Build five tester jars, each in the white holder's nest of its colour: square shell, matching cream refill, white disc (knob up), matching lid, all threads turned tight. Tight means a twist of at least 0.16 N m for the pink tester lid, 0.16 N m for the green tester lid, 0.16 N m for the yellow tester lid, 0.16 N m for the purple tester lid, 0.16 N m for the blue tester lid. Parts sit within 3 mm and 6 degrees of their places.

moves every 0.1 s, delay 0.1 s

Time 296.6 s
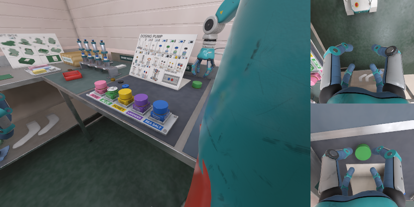C535 R565548394500600500400500490063t500462623i538500623m500539623r462500623e588446345 L429535277500600500511500401061t500537623i537500623m500463623r463500623e406467211 E443534

R495523502
R496529502
R498528501
R499522499
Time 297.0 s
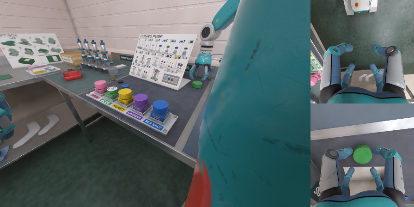C535 R564558395500600500401500490063t500462623i538500623m500539623r462500623e586454349 L429535277500600500511500401061t500537623i537500623m500463623r463500623e406467211 E443534

R500516499
R501508500
hold
hold
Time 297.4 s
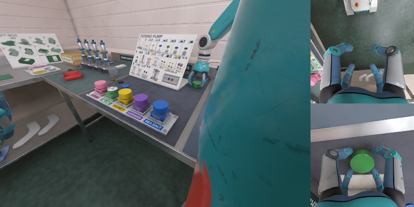C535 R563564395500600500400500490063t500462623i538500623m500539623r462500623e585457350 L429535277500600500511500401061t500537623i537500623m500463623r463500623e406467211 E443534

hold
Rt500504500i496500500m500495500r505500500
R501499499500499500500
R501499499500498500500t500504500i496500500m500495500r505500500
Rt500504500i496500500m500495500r505500500
R500497500500501500500t500504500i496500500m500495500r505500500
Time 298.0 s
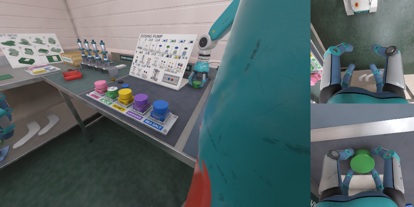C535 R563564395500600500401500488054t500466623i534500623m500534623r467500623e585457350 L429535277500600500511500401061t500537623i537500623m500463623r463500623e406467211 E443534

R500495500500502500500t500504500i496500500m500498500r502500500
R500490500t500501500i497500500m500496499r504500499
R501483499t500505498i492500498m500491497r509500497
R501469499t500508497i487500496m500486495r515500495
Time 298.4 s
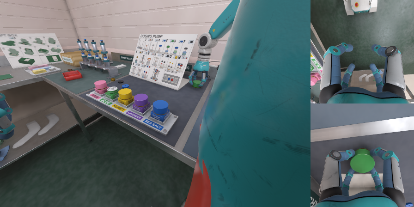C535 R563561395500600500400500490051t500468623i533500623m500532623r468500623e586454349 L429535277500600500511500401061t500537623i537500623m500463623r463500623e406467211 E443534

R500456499i487500496m500486496
R499443497500497500500t500508498
R498436494500493500500r513500496
R497434489500487500500e513468473
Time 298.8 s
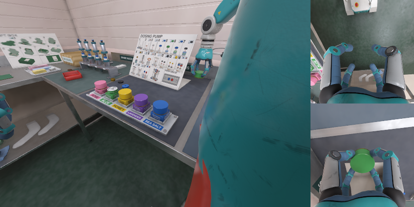C535 R563541394500600500401500487049t500469622i532500623m500531623r469500623e589441342 L429535277500600500511500401061t500537623i537500623m500463623r463500623e406467211 E443534

R494436483499480500500
R491448474499468500500
R488463466500458500500
R486482463500453500500
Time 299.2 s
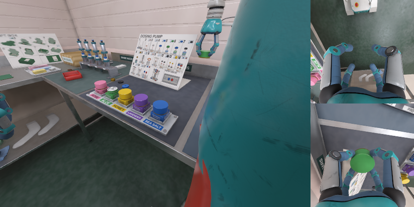C535 R560517386500600500413500451049t500469623i532500623m500531623r469500623e594430329 L429535277500600500511500401061t500537623i537500623m500463623r463500623e406467211 E443534

R484495463500451499500
R482502464500451499500e508499490
R479503465499451500500
R475503466499451500500
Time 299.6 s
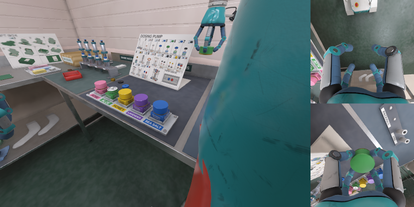C535 R552515370500600500467501406049t500469623i532500623m500531623r469500623e598428324 L429535277500600500511500401061t500537623i537500623m500463623r463500623e407467211 E443534

R472503470500451500500
R468503475500451500500
R465502479500451500500
R462502483499451500500
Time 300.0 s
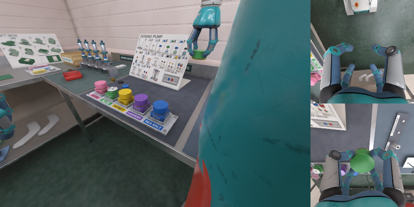C535 R540517357500600500539500408049t500469623i532500623m500531623r469500623e596431329 L429535277500600500511500401061t500537623i537500623m500463623r463500623e406467211 E443534

R461503486499452500500
R461503486500451500500
R462503486500451500500
R462502485500452500500
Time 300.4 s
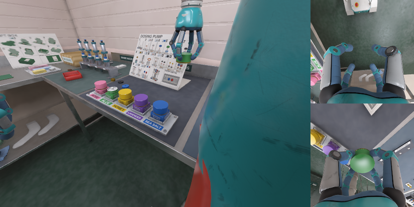C535 R523518351500600500591500459049t500469623i532500623m500531623r469500623e588441342 L429535277500600500511500401061t500537623i537500623m500463623r463500623e407467211 E443534

R462502484500452501500
R463502482500451501500
R464503481500452500500e464528525
R463503482500451500500e459526522
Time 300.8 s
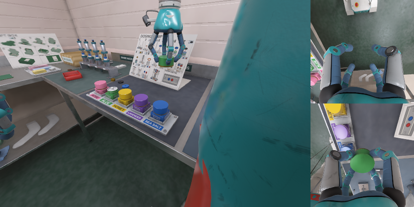C535 R507520344500600500596500530049t500469623i532500623m500531623r469500623e575453354 L429535277500600500511500401061t500537623i537500623m500463623r463500623e406467211 E443534

R462502485500451500500
R461502491500452500500
R461503498501452500500
R461504506501451500500
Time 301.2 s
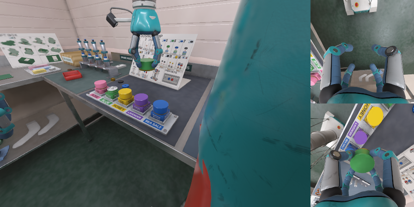C535 R490521339500600500552500586049t500469623i532500623m500531623r469500623e557463361 L429535277500600500511500401061t500537623i537500623m500463623r463500623e406467211 E443534

R462505512500450500500
R464505517500450500500
R466506520500451501500
R467508522500451501500
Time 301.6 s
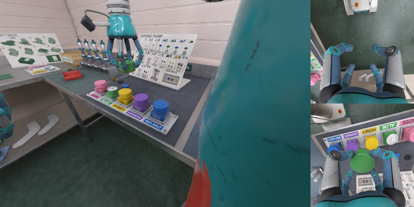C535 R473524345500600500481500598049t500469623i532500623m500531623r469500623e542470362 L429535277500600500511500401061t500537623i537500623m500463623r463500623e407467211 E443534

R467510523501450500500
R467513524501449500500
R469518524500451500500
R473525521500457500500
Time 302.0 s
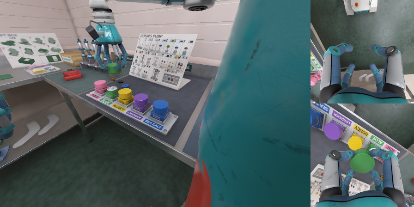C535 R459530355500600499420500561049t500469623i532500623m500531623r469500623e529475360 L429535277500600500511500401061t500537623i537500623m500463623r463500623e407467211 E443534

R479530517501466501500
R488529510501480501500
R497523503
R501513499500498500500
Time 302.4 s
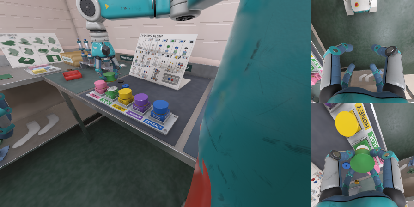C535 R451541361500600499403500525049t500469623i532500623m500531623r469500623e523480358 L429535277500600500511500401061t500537623i537500623m500463623r463500623e407467211 E443534

R501505499
hold
Ri487499496m501488497
hold
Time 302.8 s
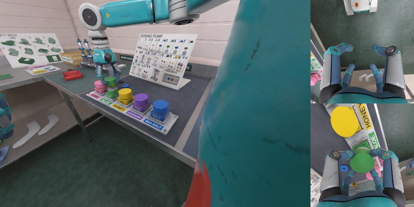C535 R451545361500600499403500523049t500469623i532500623m500531623r469500623e523482357 L429535277500600500511500401061t500537623i537500623m500463623r463500623e407467211 E443534

hold
R500502500
R500506500
R500509499
R500510499
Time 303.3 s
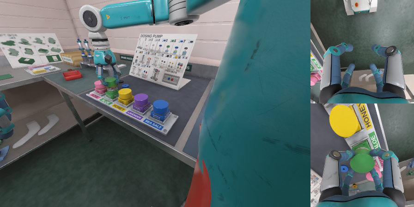C535 R451547361500600499403500523049t500469623i532500623m500531623r469500623e522484357 L429535277500600500511500401061t500537623i537500623m500463623r463500623e407467211 E443534

R500510500
R501510500501500500500
R501509500
R501506499
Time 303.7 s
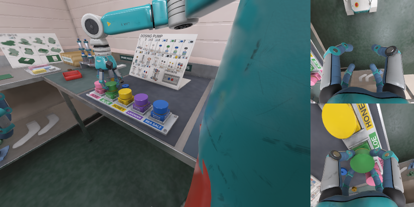C535 R451552361500600500403500523049t500469623i532500623m500531623r469500623e522486356 L429535277500600500511500401061t500537623i537500623m500463623r463500623e407467211 E443534

R501502499
hold
hold
R501500500500516500500
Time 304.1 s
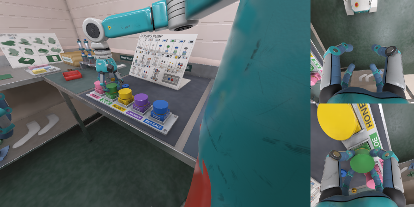C535 R451553361500600500403500523049t500469623i531500622m500531623r469500623e522486356 L429535277500600500511500401061t500537623i537500623m500463623r463500623e407467211 E443534

R501500500500533500500
R501500499500546500500
R501500499500554500500
R501500500500556501500
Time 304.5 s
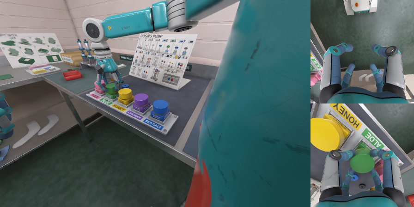C535 R451553361500600500434500575049t500469623i531500622m500531623r469500623e522487356 L429535277500600500511500401061t500537623i537500623m500463623r463500623e407467211 E443534

R501500500500557501500
R501500500500557500500
R501500500500558500500
R501500500500557500500
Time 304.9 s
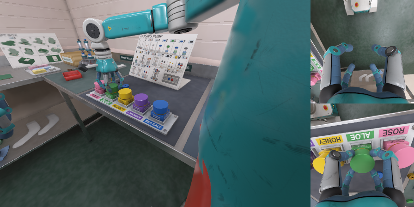C535 R450553361500600500501500600049t500469623i531500622m500531623r469500623e522488356 L429535277500600500511500401061t500537623i537500623m500463623r463500623e406467211 E443534

R501500500500558500500
R501500500500558500500i487499496m501488497r512499497
R501500500500557500500
R501500500500557500500
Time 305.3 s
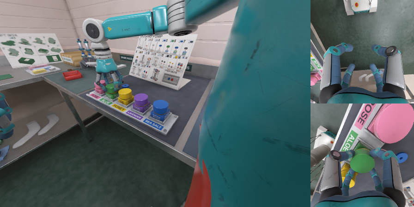C535 R450553361500600500582500557049t500469623i531500622m500531623r469500623e522490356 L429535277500600500511500401061t500537623i537500623m500463623r463500623e407467211 E443534

R501500500500557500500
R501500500501557500500
R501500500501557500500
R502500500500558500500
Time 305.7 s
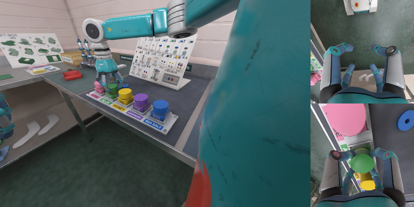C535 R450553361500600500597500477049t500469623i531500622m500531623r469500623e522492355 L429535277500600500511500401061t500537623i537500623m500463623r463500623e407467211 E443534

R502500500500558500500
R502500500500557500500
R502500500500557500500
R502500500500558500500
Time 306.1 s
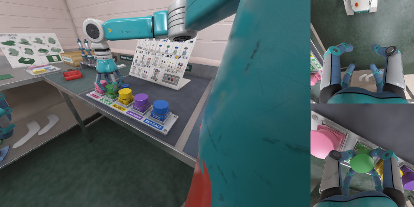C535 R450553361500600500547500412049t500469623i531500622m500531623r469500623e523494355 L429535277500600500511500401061t500537623i537500623m500463623r463500623e407467211 E443534

R502500500500558500500
R502500499500557500500
R502500499500556499500
R501501499500557499500
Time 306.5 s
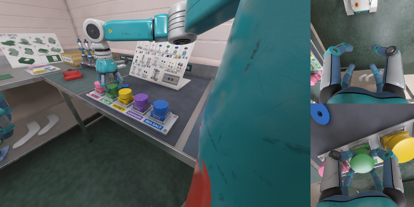C535 R450554361500600500466500406049t500469623i531500622m500531623r469500623e523497354 L429535277500600500511500401061t500537623i537500623m500463623r463500623e407467211 E443534

R502500499500558500500
R502500499500557500500
R501501500500553500500
R502500499500534500500
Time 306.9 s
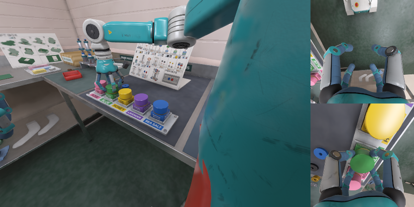C535 R450554361500600500408500462049t500469623i531500622m500531623r469500623e522499353 L429535277500600500511500401061t500537623i537500623m500463623r463500623e407467211 E443534

R502500499500513500500
hold
hold
R501500499499498500500t500506498i490499497m500490497r510499497
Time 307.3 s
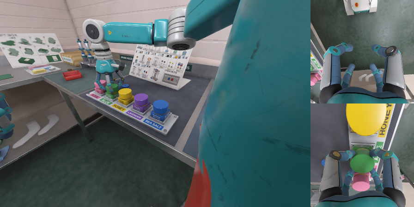C535 R450554361500600500404500473049t500469623i531500622m500532623r469500623e523500353 L429535277500600500511500401061t500537623i537500623m500463623r463500623e407467211 E443534

Rt500502499i497500499m500497499r503500499
R501500499500497500500t500499500i501500500m500501500r499500500
R501500499500495500500t500498500i502500500m500502500r498500500
R501500500500484500500t500497500i503500500m500503500r497500500
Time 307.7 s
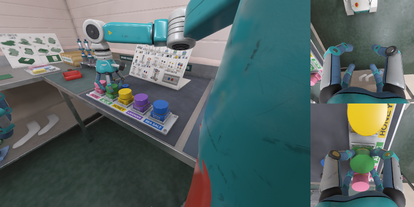C535 R450554361500600500405500470052t500468622i532500622m500533623r467500623e522500353 L429535277500600500511500401061t500537623i537500623m500463623r463500623e407467211 E443534

R501499500500470500500t500496500i504500500m500503500r497500500
R501498500500457500500i502500500
R500498499500448500500i502500500m500502500r498500500
R500498499500444500500
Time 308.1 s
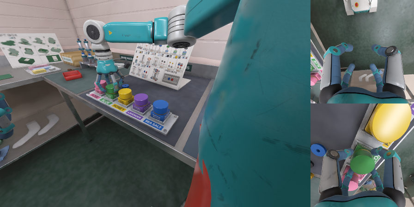C535 R451554361500600500438500422059t500464623i536500622m500536623r464500623e522498353 L429535277500600500511500401061t500537623i537500623m500463623r463500623e407467211 E443534

R500497500500443500500
R501498500500442500500t500499501i501500501r499500500
R501499500500442500500e501498500
R500498499500443500500
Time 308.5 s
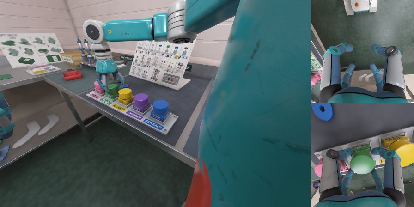C535 R451554361501600500507500400060t500463623i537500623m500537623r463500623e522495354 L429535277500600500511500401061t500537623i537500623m500463623r463500623e407467211 E443534

R501498499500443500500
R501498499500443500500
R500498499500443500500
R501499500500442500500
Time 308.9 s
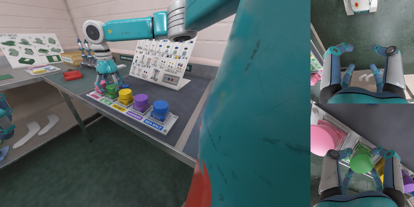C535 R450554361501600500585500448061t500463623i537500623m500537623r463500623e522493355 L429535277500600500511500401061t500537623i537500623m500463623r463500623e407467211 E443534

R501498500500446500500
R501498500500466500500
R500499499500487500500
hold
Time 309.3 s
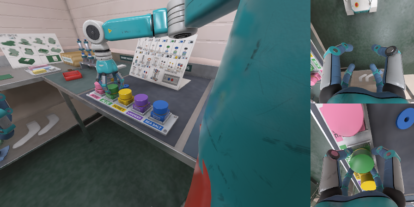C535 R451554361501600500600499497061t500463623i537500623m500537623r463500623e522492355 L429535277500600500511500401061t500537623i537500623m500463623r463500623e407467211 E443534

hold
R501498500500501501500t500505500i495500500m500496500r504500500
R501498500500504501500t500506500m500495500r505500500
R501499500500516500500t500506500i495500500r505500500
R501499499500530500500t500506500i494500500m500495500r505500500
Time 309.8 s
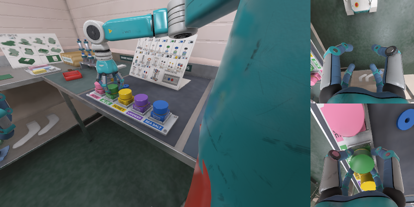C535 R450554361500600500600500495054t500467623i534500623m500534623r466500623e522492355 L429535277500600500511500401061t500537623i537500623m500463623r463500623e407467211 E443534

R501499499500543500500t500501500i494500500m500498500r500500501
R502499500500552500500t500504499i496500499m500497499r503500499
R501499499500555500500t500508497i491500497m500492498r509500497
R501500499500556500500t500511496i487500495m500488496r514500495
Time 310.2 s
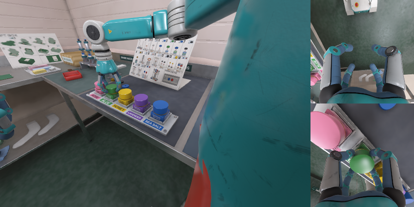C535 R450554361500600500574500433051t500468624i531500624m500532623r467500623e522494355 L429535277500600500511500401061t500537623i537500623m500463623r463500623e407467211 E443534

R501500499500556500500
R501500499500556500500i488500496m500488497r512500497
R501499499500556500500t500509497
R501499499500556500500
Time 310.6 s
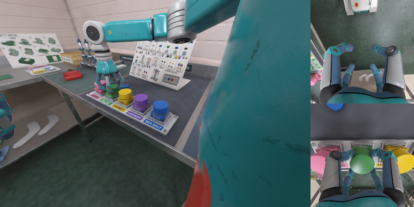C535 R450555361500600500500500400049t500469623i531500623m500531623r468500623e522496354 L429535277500600500511500401061t500537623i537500623m500463623r463500623e407467211 E443534

R501499500500557500500e501511496
R502500500500556500500
R502500500500549500500
R502500500500540500500
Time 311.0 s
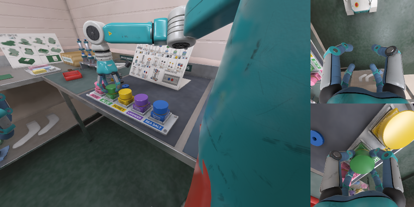C535 R450555361500600500428500430049t500469623i530500623m500532623r467500623e522500353 L429535277500600500511500401061t500537623i537500623m500463623r463500623e407467211 E443534

R501499500500524500500
R501499500500510500500
hold
hold
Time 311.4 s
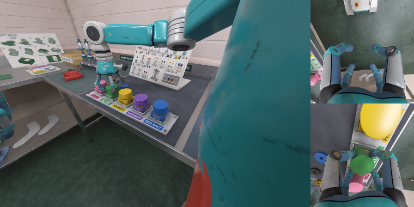C535 R451555361500600500412500453049t500470623i530500623m500532623r467500623e522500352 L429535277500600500511500401061t500537623i537500623m500463623r463500623e407467211 E443534

Rt500506498i492500498m499490497r510500497 L498487488
R501499500500501500500t500502499i497500499m500497499r503500499 L495477475
R501498500501500500500t500499500i501500500m500501500r499500500 L492474461
Rt500498500i502500500m500502500r498500500 L491478452
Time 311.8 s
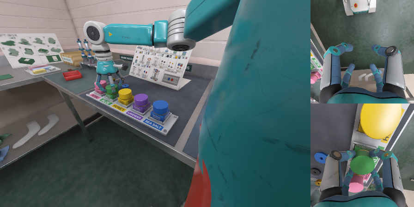C535 R451555361500600500412500452051t500470623i530500623m500534623r466500623e523500352 L428529270500600500511500401061t500537623i537500623m500463623r463500623e401462202 E443534

R500494500500502500500t500496500i503500500m500502500r497500500 L490481448
R501487500500503500500t500496500i504500500m500503500r496500500 L489483446
R504474499t500497500r498500500 L489485446
R510463500500499500500 L489486446
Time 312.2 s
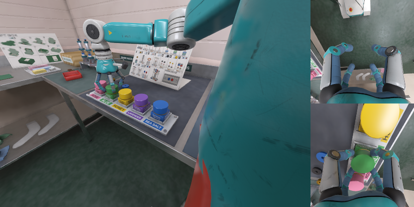C535 R451552361500600500411500454058t500466623i534500623m500537623r463500623e523498353 L423522248500600500511500401061t500537623i537500623m500463623r463500623e395457179 E443534

R522456501500496500500t500498500i502500500 L491487452e498488452
R533452502500495500500 L493489460
R540452502500494500500 L497493477
R540454503500493500500i501500500e538467513 L499497492
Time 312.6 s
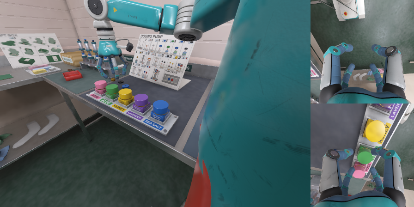C535 R461533362500600500414500449061t500464623i536500623m500538623r463500623e535490359 L420517229501600500511500401061t500537623i537500623m500463623r463500623e394453162 E443534

R535460503499494500500e534468509
R528468502499496500500e527473505 L500499501500500501500
R517481500e516484502
R506493499500499500500e505493501 L501499499
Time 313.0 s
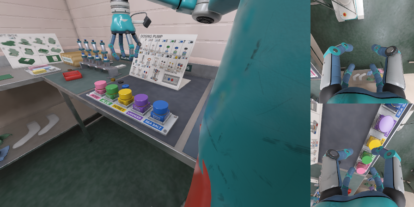C535 R475518363500600500418500443061t500463623i537500623m500538623r463500623e546478362 L419517228500600500511500401061t500537623i537500623m500463623r463500623e394453162 E443534

Re500499500
R500499500
hold
hold
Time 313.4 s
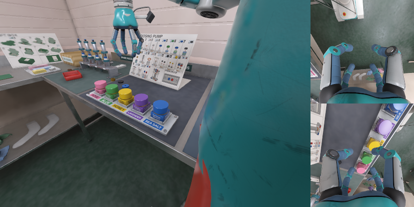C535 R476517363500600500418500442061t500463623i537500623m500538623r463500623e547478362 L419517228500600500511500401061t500537623i537500623m500463623r463500623e395453162 E443534

hold
hold
hold
hold
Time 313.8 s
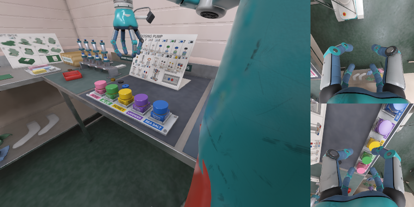C535 R475517363500600500418500442061t500463623i537500623m500538623r463500623e547478362 L419517228500600500511500401061t500537623i537500623m500463623r463500623e395453162 E443534

hold
hold
hold
hold
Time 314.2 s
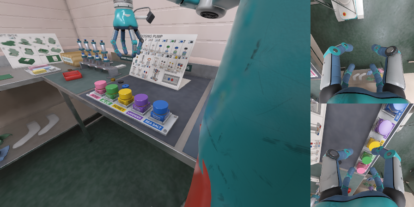C535 R475517363500600500418500442061t500463623i537500623m500538623r463500623e547478362 L419517228500600500511500401061t500537623i537500623m500463623r463500623e395453162 E443534

done
